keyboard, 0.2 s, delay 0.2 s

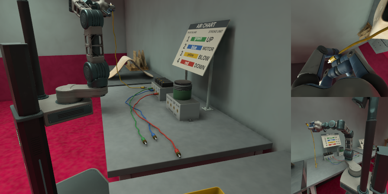R -243 -169 1503, 45 4 89, -86 27 43, 0, tips 0 -15 156, -16 0 128, 0 0 147, 23 0 96. Base. Camera 420, 0 31 95, 100 1 0

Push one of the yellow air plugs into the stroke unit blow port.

> d33 f18 s27 k1 e4 j2
